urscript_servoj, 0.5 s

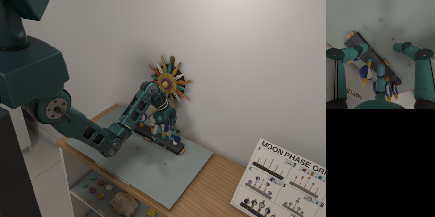R joints 11 29 102 -34 -103 -138, 515 -147 149, 1 0 -100, -36 93 0, 56, tips 0 -37 153, 31 18 152, -31 18 153. Torso joints 704. Base. Camera -302 -552 952, 72 37 -58, 50 -86 8
servoj([0.1944, 0.5001, 1.7804, -0.5929, -1.8061, -2.4106])
rq_move(158)
set_thumb([0.000, -0.037, 0.153])
set_index([0.031, 0.018, 0.152])
set_middle([-0.031, 0.018, 0.153])
set_torso([0.704])
set_base([0.000, 0.000, 0.0000])

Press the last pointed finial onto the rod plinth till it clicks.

servoj([0.1566, 0.4006, 1.9540, -0.6243, -1.8904, -2.4367])
rq_move(152)
set_thumb([0.000, -0.038, 0.153])
set_index([0.033, 0.019, 0.152])
set_middle([-0.033, 0.019, 0.153])
set_base([0.000, 0.000, -0.0002])
